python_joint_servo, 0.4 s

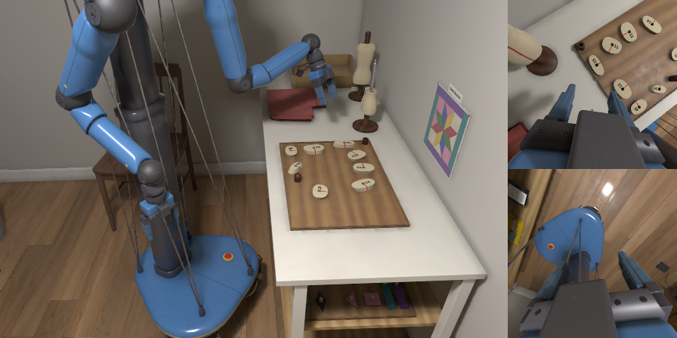R joints 2 -48 108 0 -60 14, 92 -216 771, 0 0 -100, -27 -96 0, 94. L joints 58 5 106 27 -101 -65, 380 508 978, 45 -12 -88, -24 -97 1, 62. Torso joints 792. Base. Camera 835 -899 1683, -40 71 -58, 88 48 -3
right.servo_j([0.034, -0.838, 1.884, 0.001, -1.047, 0.236])
right.gripper.move(0.094)
left.servo_j([1.014, 0.079, 1.854, 0.473, -1.755, -1.129])
left.gripper.move(0.062)
torso.move(0.792)
base.move(0.000, 0.000, 0.000)

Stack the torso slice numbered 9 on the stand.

right.servo_j([0.035, -0.838, 1.885, 0.001, -1.047, 0.236])
left.servo_j([1.061, -0.014, 1.847, 0.583, -1.783, -1.389])
